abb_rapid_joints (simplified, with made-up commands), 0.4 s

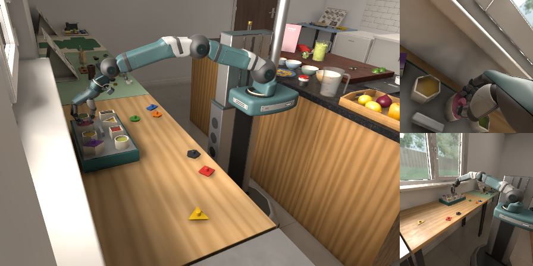R joints 101 64 44 34 1, -79 -777 104, 0 -2 -100, -20 -98 2, 20, tips 14 28 124, 24 62 126, 6 63 126. Torso joints 635. Base. Camera 1041 -907 643, -75 45 -48, 49 87 5
MoveAbsJ [101.3,64.1,43.9,33.7,0.6], v10, fine, tool0;
g_MoveTo 20.0;
Set_thumb [14.2,27.6,124.1];
Set_index [24.1,61.9,125.7];
Set_middle [6.0,63.3,125.9];
Set_torso [635.3];
Set_base [0.0,0.0,0.0];

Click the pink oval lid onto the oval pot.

MoveAbsJ [100.9,59.3,48.0,34.3,0.6], v80, fine, tool0;
Set_thumb [14.6,29.1,124.2];
Set_index [24.0,63.9,125.7];
Set_middle [6.0,63.5,126.0];
Set_base [-0.1,0.0,0.0];
